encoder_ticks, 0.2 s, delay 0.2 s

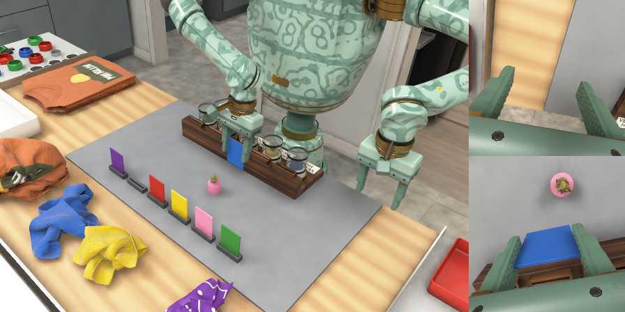R joints 89 -3 -112 82 -122 81 -113, 418 64 985, 12 -1 -99, -2 -100 1, 55. L joints 85 78 -97 107 111 -91 56, 384 428 1038, 0 0 -100, -1 -100 0, 69. Torso joints 453. Base. Camera 1089 627 1646, -61 -51 -61, -65 76 2
3056,2012,776,2983,658,2972,761,55,3014,2940,944,3268,3313,1010,2688,69,453,0,0,2048

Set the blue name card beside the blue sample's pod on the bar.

3029,1875,795,2940,639,3021,835,51,3013,2940,944,3268,3312,1011,2688,69,453,0,0,2048
